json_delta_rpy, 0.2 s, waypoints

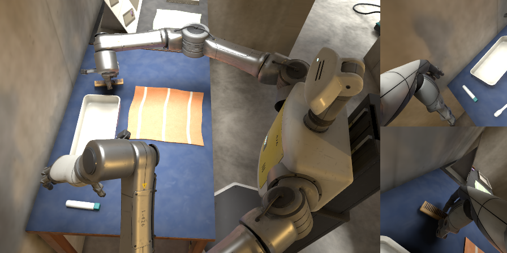R 791 -254 31, 0 0 -100, 36 -93 0, 11, tips 17 31 122, 18 70 123, 7 47 71, -11 44 63. L 603 303 280, 0 0 -100, -100 0 0, 104, tips 9 10 133, 25 -112 135, 6 -113 135, -11 -113 131. Base. Camera 327 561 980, 6 -59 -80, -96 -24 10

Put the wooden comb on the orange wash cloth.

{"right": {"position": {"x": -0.4, "y": -0.8, "z": 37.6}, "rotation": {"roll": 0.0, "pitch": 0.0, "yaw": 0.2}, "grip": 0.00, "thumb": {"thumb_x": 0.5, "thumb_y": 6.6, "thumb_z": -2.5}, "index": {"index_x": 1.0, "index_y": -5.9, "index_z": -1.0}, "middle": {"middle_x": 0.0, "middle_y": 0.0, "middle_z": -1.4}, "ring": {"ring_x": 0.0, "ring_y": 0.4, "ring_z": -1.3}}, "left": {"position": {"x": -0.1, "y": 0.1, "z": 0.0}, "rotation": {"roll": 0.0, "pitch": -0.1, "yaw": 0.0}}}
